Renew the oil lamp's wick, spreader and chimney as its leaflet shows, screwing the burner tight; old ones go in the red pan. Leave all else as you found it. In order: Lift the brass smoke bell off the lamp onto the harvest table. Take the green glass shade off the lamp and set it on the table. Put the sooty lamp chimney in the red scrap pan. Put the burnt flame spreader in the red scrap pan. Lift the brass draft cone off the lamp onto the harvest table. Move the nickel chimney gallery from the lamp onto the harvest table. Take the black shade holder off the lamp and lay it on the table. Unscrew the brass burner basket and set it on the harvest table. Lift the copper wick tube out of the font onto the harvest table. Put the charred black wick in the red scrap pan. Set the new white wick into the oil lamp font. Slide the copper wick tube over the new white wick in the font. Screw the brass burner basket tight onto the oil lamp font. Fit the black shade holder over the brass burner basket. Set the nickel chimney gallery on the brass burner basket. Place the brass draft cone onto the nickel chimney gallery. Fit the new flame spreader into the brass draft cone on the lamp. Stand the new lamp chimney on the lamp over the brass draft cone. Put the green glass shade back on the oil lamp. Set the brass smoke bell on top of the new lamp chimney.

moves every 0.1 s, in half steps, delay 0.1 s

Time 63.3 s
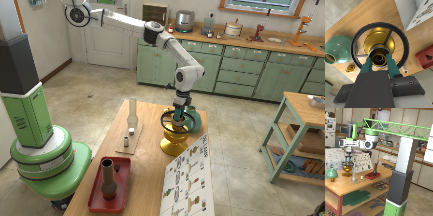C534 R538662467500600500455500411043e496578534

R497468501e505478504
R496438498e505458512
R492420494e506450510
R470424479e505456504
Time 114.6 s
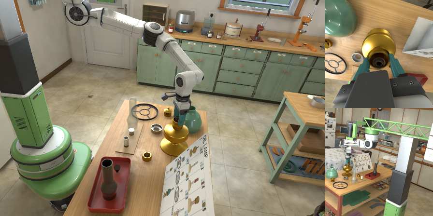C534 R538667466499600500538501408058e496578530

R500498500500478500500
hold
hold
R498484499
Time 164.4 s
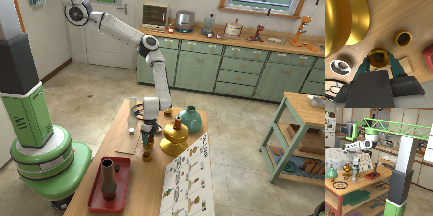C534 R501701463500600500456501410057e491594528

R500446500500470500500e513468515
R504440500500466500500e512464517
R504440502499464502500e511466514
R504440500499462502500
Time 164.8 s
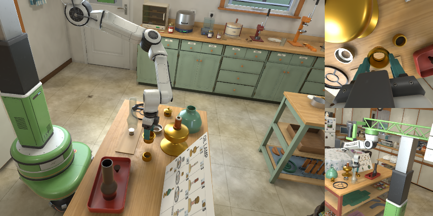C534 R501690463500600500477501403057e494587531

R508440502500462500500
R509440500500464500500
R513440500500464500500
R515442501502464501500e506464510
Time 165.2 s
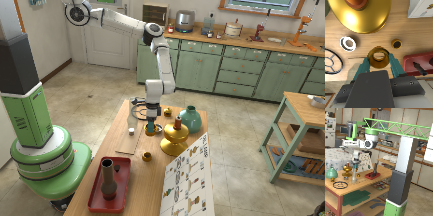C534 R503677463500600500505500400057e496580535

R517442502502464501500e506460510
R521442503500464500500e505466507
R523444503500462500500e504470511
R528446503500462500500e503474508
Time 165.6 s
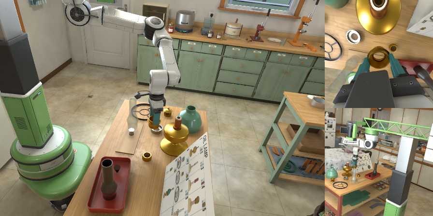C534 R507664463500600501532501405057e497573537

R532448502500464500500e502472510
R536450504500464500500e502476505
R538454503500464500500e501478507
R542458505500464500500e502478501
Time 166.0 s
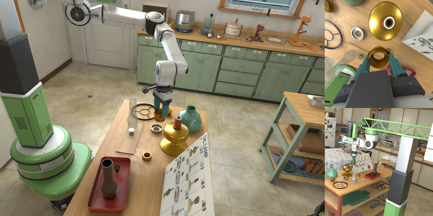C534 R514654464499600501557501418057e497567539

R545462504500462500500
R549464504500462500500
R550468507500464500500
R553474506500464500500
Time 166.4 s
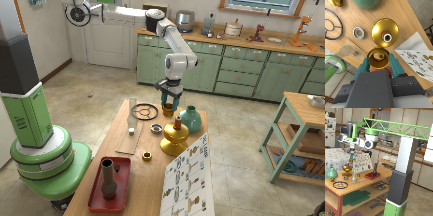C534 R525646465499600501577501437057e498563539

R553482506501464498500
R547504503501464498500e502502479
R540526504500466500500
R523542503500472500500
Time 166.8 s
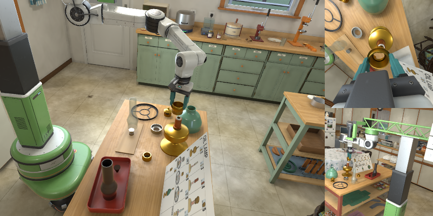C534 R535644466499600501592501460057e498563536

R508548502501480498500
R502544501
R500536500498498499500
R500520500
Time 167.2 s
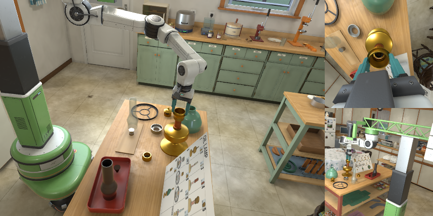C534 R538654467499600501596501471057e497569533

hold
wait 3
R498500499
R498504499
R498506499
